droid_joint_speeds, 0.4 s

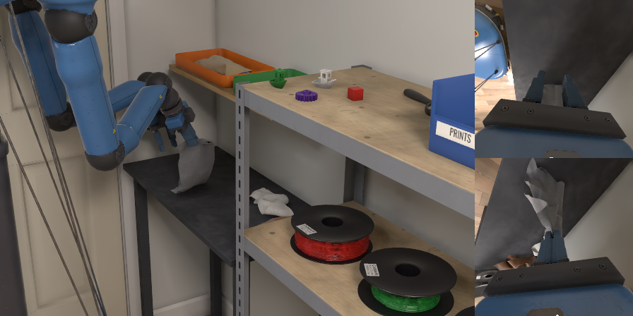R joints -38 9 106 -16 -90 79, 502 39 196, 49 4 -87, 60 71 37, 4. L joints 9 5 100 10 -94 -98, 509 246 113, 21 -14 -97, 98 0 21, 36. Torso joints 737. Base. Camera -366 -1725 899, 47 81 -36, 86 -50 0

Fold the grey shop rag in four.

[-0.17, -0.11, 0.24, -0.29, 0.06, 0.69, 0.98, 0.00, 0.00, 0.00, 0.00, 0.00, 0.00, 0.62, 0.000, 0.000, 0.000, 0.000]
